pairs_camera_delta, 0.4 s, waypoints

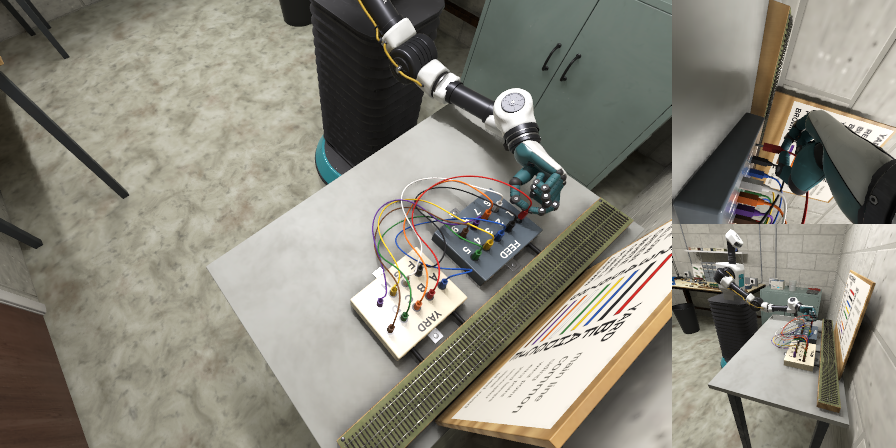R 383 -22 688, -43 90 -5, 84 37 -40, 0, tips 17 38 106, 19 54 108, 6 45 62, -10 43 56, -22 42 51. Base. Camera 694, -5 -47 -88

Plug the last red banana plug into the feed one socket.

position x=-1 y=+3 z=+4 rotation rx=+1.8 ry=+2.2 rz=-1.3 thumb thumb_x=+2 thumb_y=+6 thumb_z=-3 index index_x=+1 index_y=-6 index_z=-4 middle middle_x=+0 middle_y=+0 middle_z=+1 ring ring_x=+0 ring_y=+0 ring_z=+0 little little_x=+0 little_y=+0 little_z=+0 | base forward=+0 left=+0 turn_left=+0.0
